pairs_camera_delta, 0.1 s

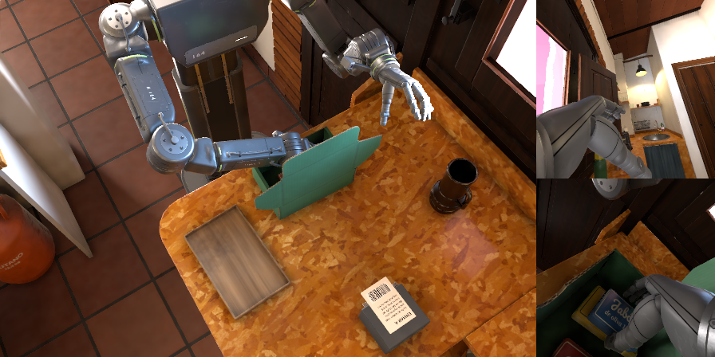R 141 -40 1431, 5 47 88, 88 -44 18, 62, tips 13 2 104, 18 76 105, 3 77 105, -10 77 102, -23 76 91. L 278 -126 1080, 2 100 -2, -54 3 84, 81, tips 13 10 103, 18 -89 104, 3 -90 105, -11 -90 102, -24 -88 86. Base. Camera 1307, -5 -46 -89

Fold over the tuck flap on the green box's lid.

R: position x=-1 y=-16 z=-31 rotation rx=+0.0 ry=+0.0 rz=+0.1 grip=-1 thumb thumb_x=+0 thumb_y=+0 thumb_z=+0 index index_x=+0 index_y=+0 index_z=+0 middle middle_x=+0 middle_y=+0 middle_z=+0 ring ring_x=+0 ring_y=+0 ring_z=+0 little little_x=+0 little_y=+1 little_z=+0 | L: position x=+0 y=+0 z=+0 rotation rx=+0.0 ry=+0.1 rz=+0.0
